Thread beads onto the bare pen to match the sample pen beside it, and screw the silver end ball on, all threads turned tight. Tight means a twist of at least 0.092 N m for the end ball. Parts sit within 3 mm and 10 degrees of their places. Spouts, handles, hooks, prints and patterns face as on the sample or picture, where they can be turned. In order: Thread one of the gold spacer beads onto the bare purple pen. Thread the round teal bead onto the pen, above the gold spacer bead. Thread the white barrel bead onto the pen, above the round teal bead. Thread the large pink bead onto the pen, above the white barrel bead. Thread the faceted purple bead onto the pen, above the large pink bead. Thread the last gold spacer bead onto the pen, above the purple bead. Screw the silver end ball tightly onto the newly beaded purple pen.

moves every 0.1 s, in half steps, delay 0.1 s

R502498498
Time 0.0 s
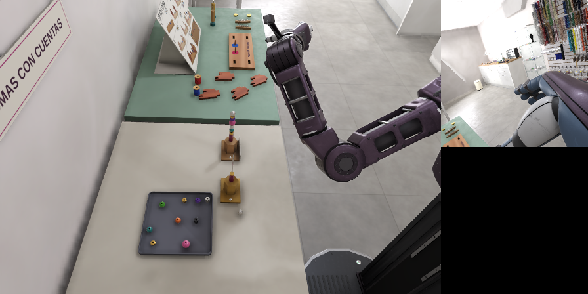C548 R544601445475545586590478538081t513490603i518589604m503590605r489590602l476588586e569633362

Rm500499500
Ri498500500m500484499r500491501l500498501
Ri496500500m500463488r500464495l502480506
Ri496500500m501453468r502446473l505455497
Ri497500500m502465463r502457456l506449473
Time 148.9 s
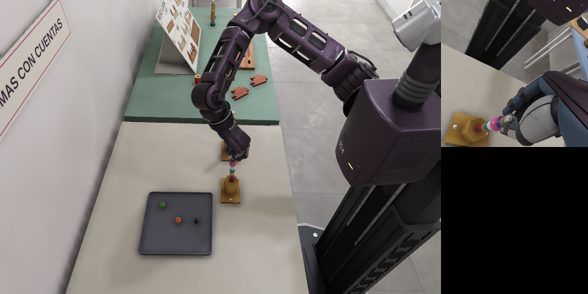C548 R511662390488599506590514458006t512528604i519547606m503548605r491536547l482535543e526588446

R502498500500542502500t506522491m501490494e507522536
R502500498500540502500e509518534
R502500498500530500500
R500498500500520500500
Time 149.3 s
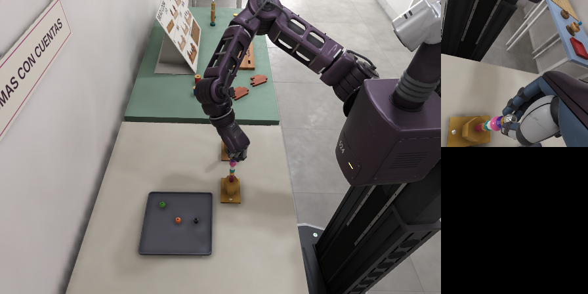C548 R511662390490599509574514434007t511529604i519546606m505549605r491536547l482535543e527592453

R502498500500516500500
R502498500500514502500
R502498498502514502500
R502498498502514500500
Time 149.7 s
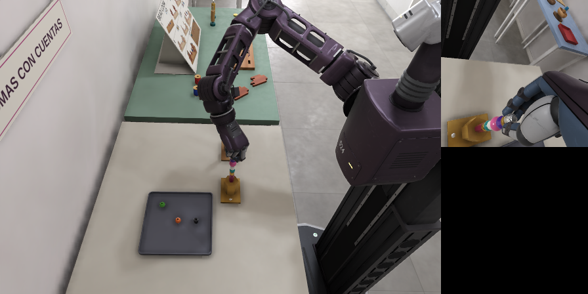C548 R511662390491599510567514427007t510529604i520546605m505550605r491536547l482535543e529591454

R500498498500524500500e506508516
R500498500500532500500t510521492m499487494
R500498500500530502500
R500498498502522502500
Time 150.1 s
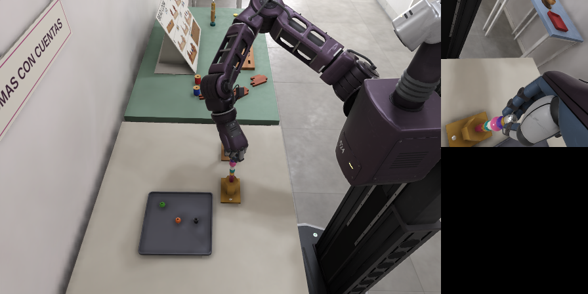C548 R511662391493599512553513416006t510529604i519546605m504550605r491536547l482535543e530592457

R502498498500516500500
R502498498500514500500
R502498500500512500500e504506510
R502498500502514500500
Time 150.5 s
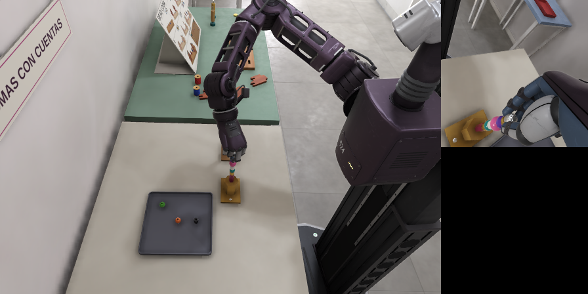C548 R511662390494599512543514411006t512529604i520547606m503548605r491536547l482535543e531591458

R502500500500524500500e508508516
R500500498500534502500e512506518
R502498500500530500500
R500498500500522500500e506506510
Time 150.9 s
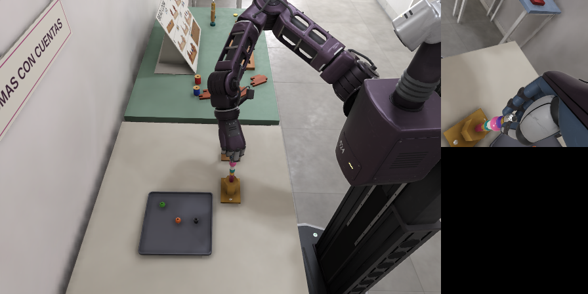C548 R512662390496599513527514405006t511529604i519547606m503548605r491536547l482535543e533592461

R500500500502516500500
R500500500502514500500
R502498500500514500500
R502498500500516500500t507520492i497486494
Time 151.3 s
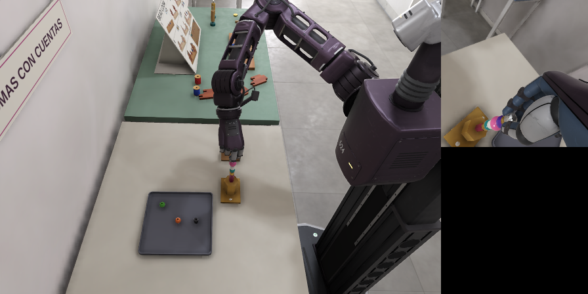C548 R511662390498599514516514402006t512529604i520547606m503548605r491536547l482535543e534592462

R502500498500496500500
hold
Rt505521492m502490495
hold
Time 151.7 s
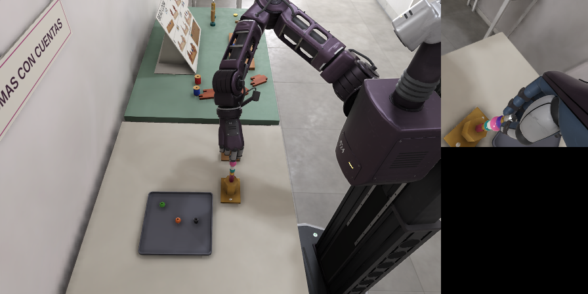C548 R511662390498599513517513402006t513529604i518548606m503547605r491536547l482535543e533592462

hold
Rt502521491m500492496
hold
Rt501516494i499489495m500494497
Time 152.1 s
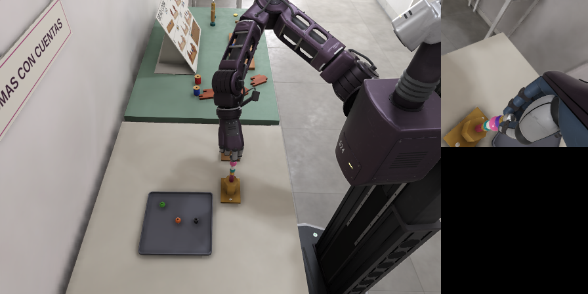C548 R511662390498599513517513402007t515528605i518548606m505547605r491536547l482535543e533592462

Rt500505499i500497499m500498499
R502498500502502502500t500499500i500501500m500501500
Rt500497500i499503500m500503500
R502500498502498502500t501495500i499506500m500505500r500500501
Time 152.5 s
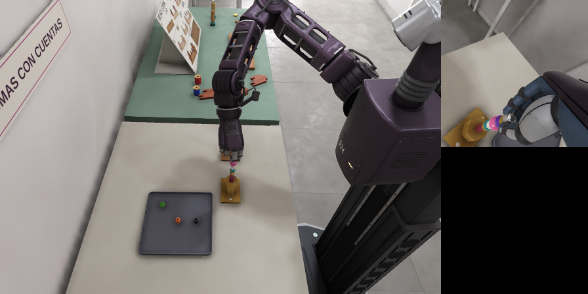C548 R511662390498599514516514402010t514527605i519549606m505548605r491536547l482535543e534592462

R502500496500490500500t500492500i500510499m500510500l500500502
R502498496500482500500t499495500i500510499m500511500r500498505l500498504
R502498498500474500500t498498499i501504499m500505500r500499503l500499503
R502500498500462500500i501500500r500498504l500498504
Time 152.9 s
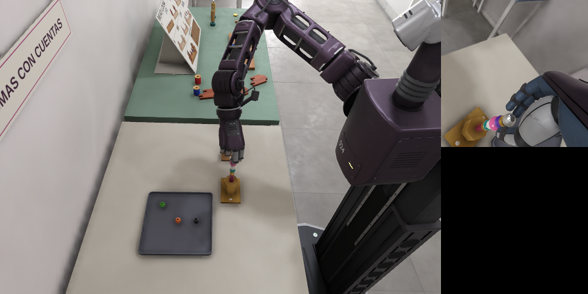C548 R511662390496599514524514404027t514520605i519559605m505559605r492535550l482534546e532593461

R502500498500446500500i501498500r500498503l501499503
R502500498500430500500t500501500
R502500498500410500500r500500502
R502500500500394500500l500500501e465512449
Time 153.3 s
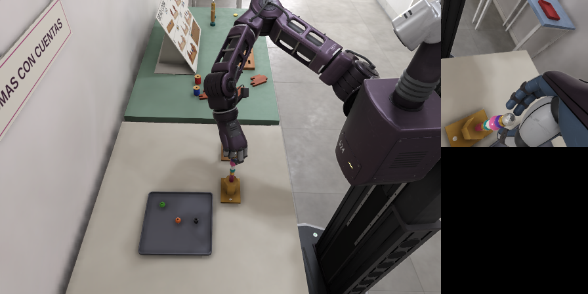C548 R511662390491599511560514421025t513521604i520558605m505558605r492533553l482533549e527598457

R502500498500386500500l500500501e469480430
R502498498500384502500r500501501e479450416
R502498498500382502500e489434406
R502498500500384502500e502428404
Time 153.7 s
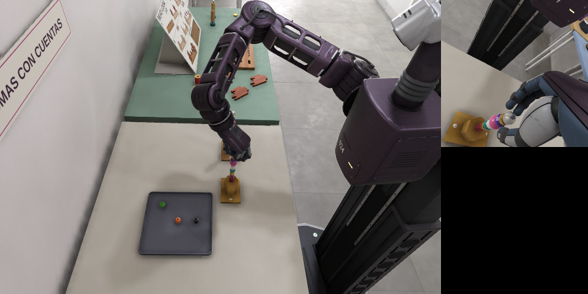C548 R511662390486599501598514487024t513521604i520558605m505558605r492534555l482533550e523591441

R502498500502384500500e507438412
R500498500502384500500e511452426
R500500500500384500500e517454436
R500500500500384500500e519458452
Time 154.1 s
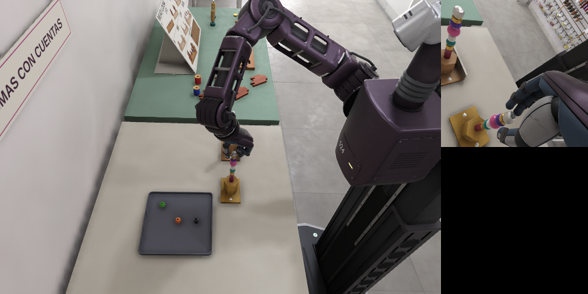C548 R511662390489599491577514562024t513521604i520558605m505558605r492534555l482533550e525580426

R502498500500384500500
R502498498500384500500
R500500498500386500500e516478500
R500500498500386502500e526466496
